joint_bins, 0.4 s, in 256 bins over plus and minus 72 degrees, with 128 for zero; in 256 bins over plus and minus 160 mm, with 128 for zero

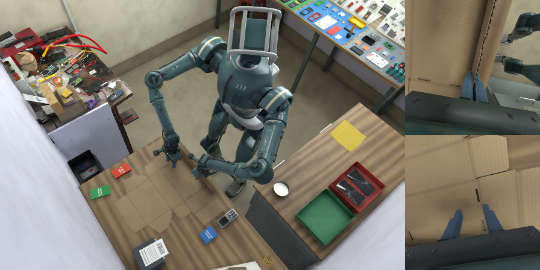R joints 80 17 -116 86 72 -56 82, 472 -44 40, 16 6 -99, -6 -100 -7, 43. L joints 87 33 -124 104 81 -49 -20, 397 119 51, -1 -15 -99, -100 6 0, 3. Torso joints 477. Base. Camera 827 578 1503, -35 -38 -86, -75 66 2

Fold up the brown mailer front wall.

131 159 125 153 130 138 119 30 128 128 128 128 128 128 128 0 128 128 128 128
